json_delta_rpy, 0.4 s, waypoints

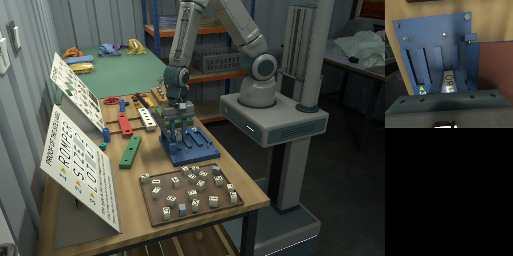R 441 69 46, 0 0 -100, 100 -6 0, 29. Base. Camera 760 981 569, -34 -82 -46, -92 39 -1

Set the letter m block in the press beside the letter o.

{"arm": {"position": {"x": 9.1, "y": 52.4, "z": 67.3}, "rotation": {"roll": 0.0, "pitch": 0.0, "yaw": 3.0}}}
